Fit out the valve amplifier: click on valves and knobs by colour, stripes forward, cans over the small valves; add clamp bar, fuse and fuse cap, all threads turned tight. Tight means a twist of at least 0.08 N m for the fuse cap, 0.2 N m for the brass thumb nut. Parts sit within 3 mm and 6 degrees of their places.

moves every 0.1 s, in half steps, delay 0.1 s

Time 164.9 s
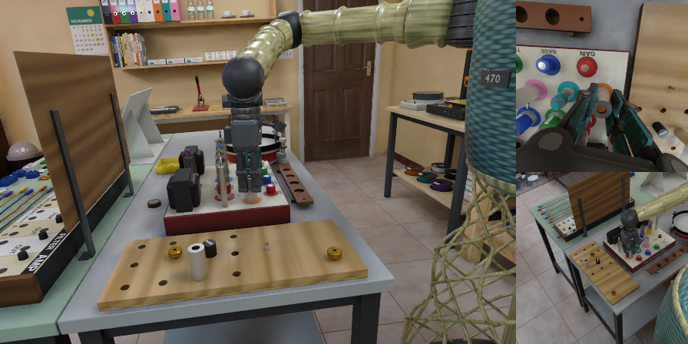C519 R491565421499600500489500401023e525479534

Re500508500
hold
hold
R500498500500500498512
hold
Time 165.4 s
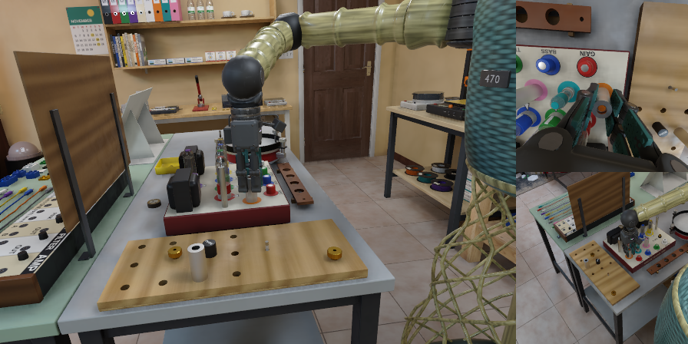C519 R491565421500600500489500401024e525480534

R500500500
hold
hold
hold
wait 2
R502480498
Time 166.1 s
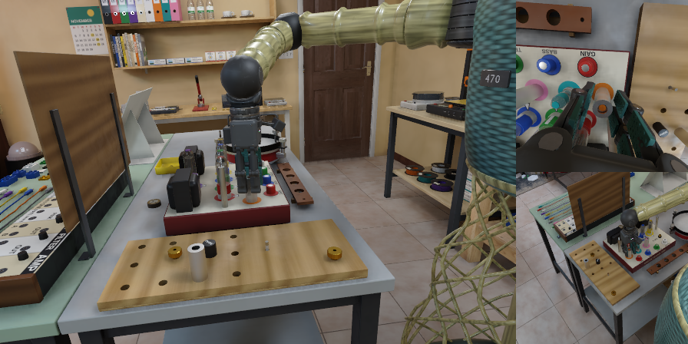C519 R491565422500600500489500401036e525480534

R502458496
R499440488
R499438472e488472482
R499454441e469478456
R496476413e450488428
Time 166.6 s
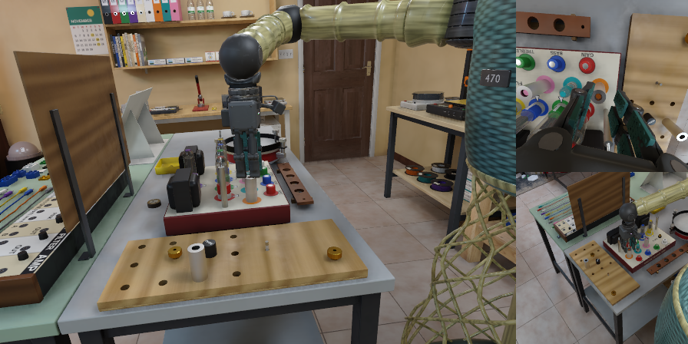C519 R491553419500600500489500401036e524474533

R492492396e442496411
R484498393500500500503e443500403
R476502394e447500399
R466502399e455504406
R455502404e461504407
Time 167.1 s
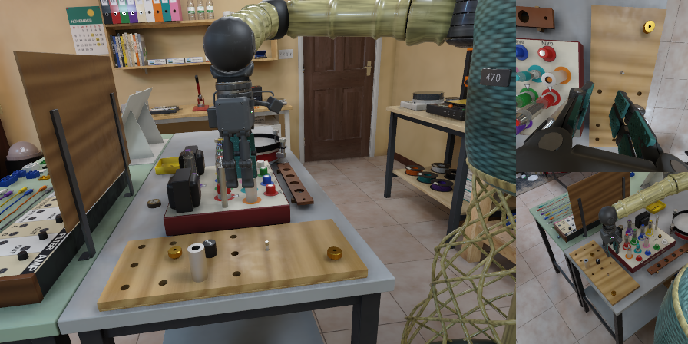C519 R488551392501600500489500401039e510472509

R446504407500498502500e465504405
R440508414e470510410
R440514427e477516423
R454532448e484522444
R473548471e490530465
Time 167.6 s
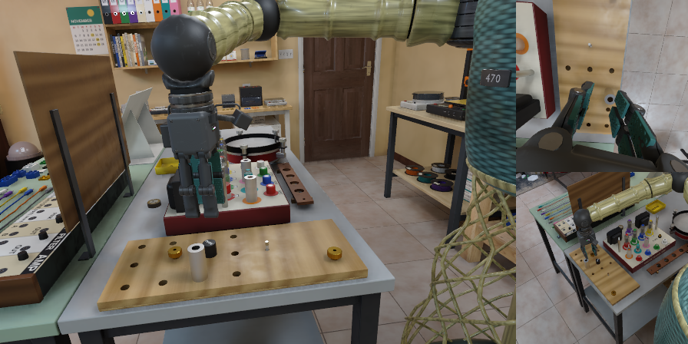C519 R474552368501600501490501401039e501475484

R487546488e496526485
R496534500e498516496
R500524504e500514502
R500512502
hold
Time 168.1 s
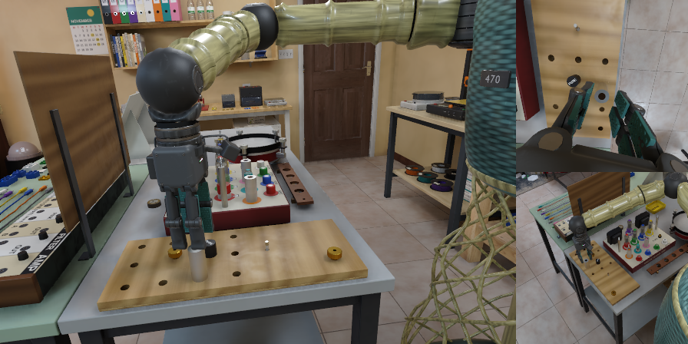C519 R470563364500600500490500401039e499480478

R502502500
hold
R500500500
hold
hold
hold
